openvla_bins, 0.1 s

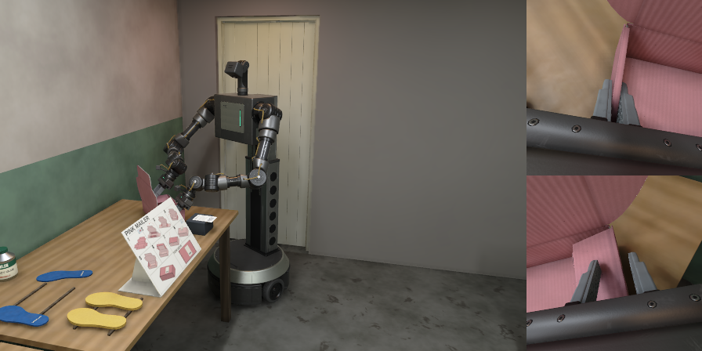R -610 109 2204, -63 77 -13, -48 -26 84, 40. L -462 209 2000, -59 80 -12, -50 -25 83, 8. Base. Camera 816, 1 -96 -28

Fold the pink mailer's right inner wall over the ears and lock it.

126 134 126 133 126 129 98 128 128 128 128 128 128 0 128 128 128
